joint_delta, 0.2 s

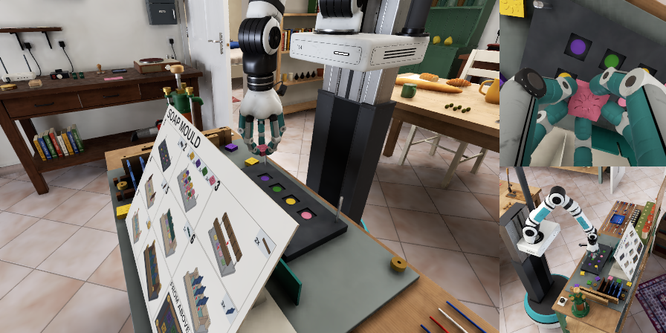R joints -24 37 118 2 28 -37, 460 181 148, -5 -1 -100, 52 86 -4, 32, tips 0 -22 146, 23 -7 146, 16 21 147, -14 19 147, -21 -8 147. Torso joints 781. Base. Camera 782 674 441, -43 -74 -52, -86 50 0

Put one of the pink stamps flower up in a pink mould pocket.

R452565409515522550485t500509496i486506493m489486492r509487492l511509494 B500500500
